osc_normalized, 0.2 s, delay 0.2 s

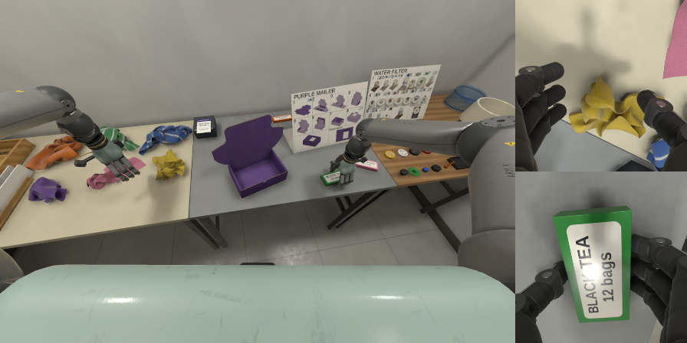R 573 -382 843, 0 -1 -100, -96 -28 0, 54, tips 0 -38 145, 23 33 147, 0 33 147, -23 33 147. L 529 535 978, 1 -1 -100, 75 66 0, 70, tips 0 45 145, 23 -43 147, 0 -43 147, -23 -43 147. Base. Head 0 56. Camera 128 1 1554, 56 0 -83, 0 -100 0

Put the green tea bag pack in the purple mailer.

[0.002, 0.082, 0.273, 0.013, 0.004, -0.225, 0.39, 0.000, 0.000, 0.000, 0.000, 0.000, 0.000, 0.000, 0.000, 0.000, 0.000, 0.000, 0.000, -0.002, -0.002, 0.002, 0.000, 0.000, 0.000, -0.11, 0.000, 0.000, 0.000, 0.000, 0.000, 0.000, 0.000, 0.000, 0.000, 0.000, 0.000, 0.000, 0.000, 0.000, 0.000, 0.000, 0.000]
